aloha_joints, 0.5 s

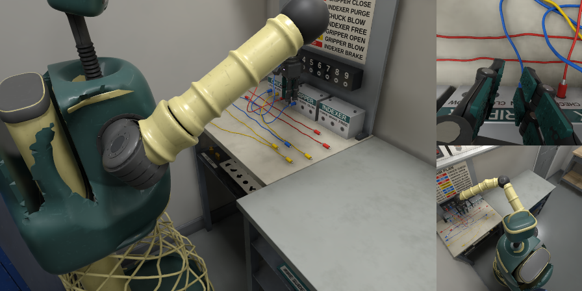R joints 122 10 52 88 -54 -65 73, 783 76 970, 1 0 -100, 25 97 0, 24. Torso joints 578. Base. Camera -24 -911 1585, 35 75 -56, 88 -47 -9
[2.134, 0.182, 0.914, 1.529, -0.939, -1.133, 1.272, 0.21, 0.578, 0.000, 0.000, 0.000]

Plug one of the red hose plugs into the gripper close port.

[2.300, 0.254, 0.735, 1.682, -0.811, -1.031, 1.946, 0.47, 0.577, 0.000, 0.000, 0.000]
